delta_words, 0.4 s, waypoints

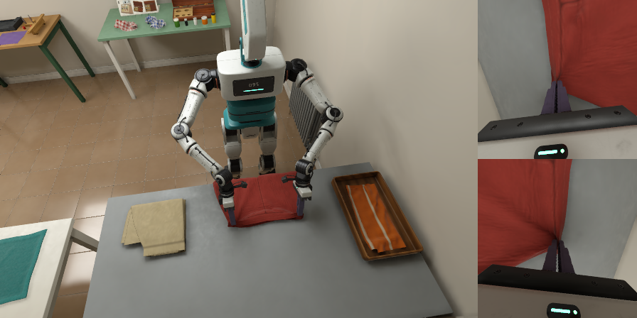R -75 1112 406, 11 88 -46, 10 -47 -88, 5. L 257 1112 448, 1 88 -47, -12 47 87, 3. Base. Camera 1143, -3 82 58, 100 4 0

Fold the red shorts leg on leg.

R near 1 tipaway 0 close 1 L down 1 near 1 tipaway 0 close 3 B610500501
